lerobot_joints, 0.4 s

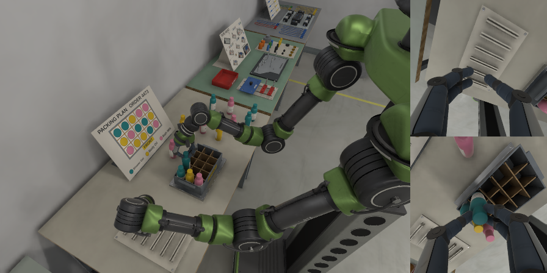R joints -11 16 103 13 -84 159, 585 -103 172, -2 -4 -100, -83 -56 4, 15, tips 0 -16 145, 12 17 147, -12 14 146. L joints 10 31 79 43 -109 98, 639 243 170, 0 0 -100, 6 -100 1, 19, tips 0 19 145, 12 -17 147, -12 -18 147. Torso joints 694. Base. Camera 411 588 1018, 9 -70 -71, -98 -17 4
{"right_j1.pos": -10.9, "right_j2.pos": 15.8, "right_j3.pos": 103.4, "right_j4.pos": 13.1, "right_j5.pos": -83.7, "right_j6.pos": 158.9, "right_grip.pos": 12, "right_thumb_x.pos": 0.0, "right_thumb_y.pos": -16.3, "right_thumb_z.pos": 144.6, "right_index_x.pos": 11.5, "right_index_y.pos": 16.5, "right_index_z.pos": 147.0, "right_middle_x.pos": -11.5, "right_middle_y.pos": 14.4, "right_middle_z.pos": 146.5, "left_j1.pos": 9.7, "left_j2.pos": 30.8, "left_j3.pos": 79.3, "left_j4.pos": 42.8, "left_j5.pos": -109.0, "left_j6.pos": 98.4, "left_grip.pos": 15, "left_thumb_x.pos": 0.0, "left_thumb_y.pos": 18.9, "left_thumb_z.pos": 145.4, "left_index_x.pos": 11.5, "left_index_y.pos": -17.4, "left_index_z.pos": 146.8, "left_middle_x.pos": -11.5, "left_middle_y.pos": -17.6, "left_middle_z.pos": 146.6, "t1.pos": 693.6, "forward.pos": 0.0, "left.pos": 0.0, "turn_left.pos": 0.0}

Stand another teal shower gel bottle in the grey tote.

{"right_j1.pos": -11.0, "right_j2.pos": 13.2, "right_j3.pos": 97.7, "right_j4.pos": 13.4, "right_j5.pos": -75.5, "right_j6.pos": 156.9, "right_grip.pos": 0, "right_thumb_x.pos": 0.0, "right_thumb_y.pos": -2.6, "right_thumb_z.pos": 138.9, "right_index_x.pos": 11.5, "right_index_y.pos": 2.7, "right_index_z.pos": 142.0, "right_middle_x.pos": -11.5, "right_middle_y.pos": 2.6, "right_middle_z.pos": 141.6, "left_j1.pos": 9.7, "left_j2.pos": 30.8, "left_j3.pos": 79.3, "left_j4.pos": 42.8, "left_j5.pos": -109.0, "left_j6.pos": 98.4, "left_grip.pos": 15, "left_thumb_x.pos": 0.0, "left_thumb_y.pos": 18.7, "left_thumb_z.pos": 145.4, "left_index_x.pos": 11.5, "left_index_y.pos": -17.5, "left_index_z.pos": 146.8, "left_middle_x.pos": -11.5, "left_middle_y.pos": -16.8, "left_middle_z.pos": 146.6, "t1.pos": 693.7, "forward.pos": -0.1, "left.pos": -0.1, "turn_left.pos": 0.0}
